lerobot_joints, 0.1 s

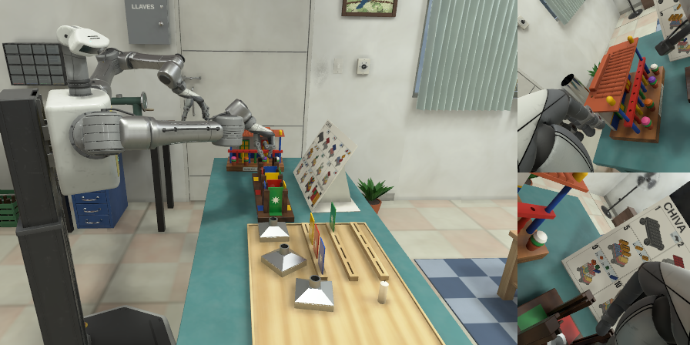R joints 86 10 -79 68 45 -89 77, 749 96 136, 2 -26 -96, 100 -6 4, 3, tips 16 37 134, 17 65 135, 7 47 79, -11 44 71. L joints 92 96 -77 125 -104 74 -111, 512 333 265, 0 0 -100, -97 -26 0, 104, tips 9 10 133, 25 -112 135, 6 -113 135, -11 -113 131. Torso joints 696. Base. Camera 37 -1272 649, 42 84 -36, 90 -44 1
{"right_j1.pos": 85.8, "right_j2.pos": 9.5, "right_j3.pos": -78.9, "right_j4.pos": 68.1, "right_j5.pos": 44.7, "right_j6.pos": -88.8, "right_j7.pos": 76.9, "right_grip.pos": 3, "right_thumb_x.pos": 16.2, "right_thumb_y.pos": 36.8, "right_thumb_z.pos": 134.5, "right_index_x.pos": 16.8, "right_index_y.pos": 64.8, "right_index_z.pos": 135.5, "right_middle_x.pos": 7.0, "right_middle_y.pos": 47.0, "right_middle_z.pos": 79.5, "right_ring_x.pos": -10.5, "right_ring_y.pos": 43.7, "right_ring_z.pos": 71.2, "left_j1.pos": 92.0, "left_j2.pos": 95.6, "left_j3.pos": -77.4, "left_j4.pos": 125.1, "left_j5.pos": -104.0, "left_j6.pos": 73.5, "left_j7.pos": -111.1, "left_grip.pos": 100, "left_thumb_x.pos": 8.8, "left_thumb_y.pos": 9.9, "left_thumb_z.pos": 133.1, "left_index_x.pos": 24.9, "left_index_y.pos": -112.5, "left_index_z.pos": 134.8, "left_middle_x.pos": 6.5, "left_middle_y.pos": -112.6, "left_middle_z.pos": 135.3, "left_ring_x.pos": -11.4, "left_ring_y.pos": -113.2, "left_ring_z.pos": 131.3, "t1.pos": 695.6, "forward.pos": 0.0, "left.pos": 0.0, "turn_left.pos": 0.0}

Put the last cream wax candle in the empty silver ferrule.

{"right_j1.pos": 86.1, "right_j2.pos": 9.8, "right_j3.pos": -78.5, "right_j4.pos": 68.4, "right_j5.pos": 45.0, "right_j6.pos": -89.1, "right_j7.pos": 76.7, "right_grip.pos": 3, "right_thumb_x.pos": 16.5, "right_thumb_y.pos": 36.8, "right_thumb_z.pos": 134.5, "right_index_x.pos": 16.5, "right_index_y.pos": 64.9, "right_index_z.pos": 135.5, "right_middle_x.pos": 7.0, "right_middle_y.pos": 47.2, "right_middle_z.pos": 79.6, "right_ring_x.pos": -10.5, "right_ring_y.pos": 43.7, "right_ring_z.pos": 71.4, "left_j1.pos": 92.0, "left_j2.pos": 95.6, "left_j3.pos": -77.4, "left_j4.pos": 125.0, "left_j5.pos": -104.0, "left_j6.pos": 73.5, "left_j7.pos": -111.1, "left_grip.pos": 100, "left_thumb_x.pos": 8.8, "left_thumb_y.pos": 9.9, "left_thumb_z.pos": 133.1, "left_index_x.pos": 24.9, "left_index_y.pos": -112.5, "left_index_z.pos": 134.8, "left_middle_x.pos": 6.5, "left_middle_y.pos": -112.6, "left_middle_z.pos": 135.3, "left_ring_x.pos": -11.4, "left_ring_y.pos": -113.2, "left_ring_z.pos": 131.3, "t1.pos": 695.5, "forward.pos": 0.1, "left.pos": 0.2, "turn_left.pos": 0.0}
